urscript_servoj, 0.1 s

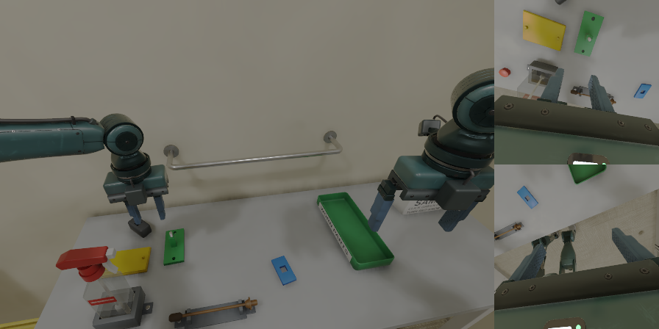R joints 77 64 -62 122 95 -107 57, 370 -272 1094, 0 0 -100, 0 -100 0, 110. L joints 103 44 -114 98 98 -74 65, 476 220 991, -2 0 -100, 25 -97 0, 42. Torso joints 461. Base. Head 0 37. Camera 117 0 1403, 80 0 -60, 0 -100 0
servoj([1.3521, 1.1237, -1.0781, 2.1304, 1.6510, -1.8731, 0.9990]) # right
rq_move(0) # right
servoj([1.7947, 0.7698, -1.9944, 1.7035, 1.7184, -1.2973, 1.1262]) # left
rq_move(158) # left
set_torso([0.461])
set_base([0.000, 0.000, 0.0000])
set_head([-0.0017, 0.6397])

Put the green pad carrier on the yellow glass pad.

servoj([1.3522, 1.1235, -1.0778, 2.1292, 1.6515, -1.8732, 0.9984]) # right
servoj([1.6743, 0.6794, -1.9933, 1.5420, 1.6856, -1.2278, 1.0546]) # left
set_head([0.0002, 0.6400])
